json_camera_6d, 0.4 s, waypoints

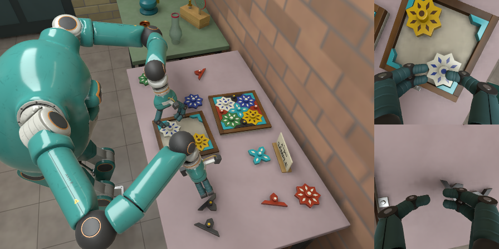R 62 202 944, 32 64 70, 22 67 -71, 22, tips 0 -20 129, 12 19 130, -12 19 130. L -54 -7 1111, 23 75 62, -80 51 -32, 30, tips 0 24 130, 12 -23 130, -12 -23 131. Camera 1742, 1 -63 -77
{"right": {"position": [0.062, 0.202, 0.944], "rotation": [0.921, -0.381, -0.076, 0.219, 0.671, -0.708], "gripper": 0.022, "thumb": [0.000, -0.020, 0.129], "index": [0.012, 0.019, 0.130], "middle": [-0.012, 0.019, 0.130]}, "left": {"position": [-0.054, -0.007, 1.111], "rotation": [0.554, 0.423, -0.717, -0.799, 0.511, -0.317], "gripper": 0.030, "thumb": [0.000, 0.024, 0.130], "index": [0.012, -0.023, 0.130], "middle": [-0.012, -0.023, 0.131]}}

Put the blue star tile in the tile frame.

{"right": {"position": [0.062, 0.202, 0.943], "rotation": [0.921, -0.381, -0.076, 0.219, 0.671, -0.708], "gripper": 0.021, "thumb": [0.000, -0.019, 0.129], "index": [0.012, 0.019, 0.131], "middle": [-0.012, 0.019, 0.131]}, "left": {"position": [0.008, -0.099, 1.170], "rotation": [0.672, 0.322, -0.667, -0.682, 0.621, -0.387], "gripper": 0.030, "thumb": [0.000, 0.024, 0.130], "index": [0.012, -0.023, 0.131], "middle": [-0.012, -0.024, 0.131]}}
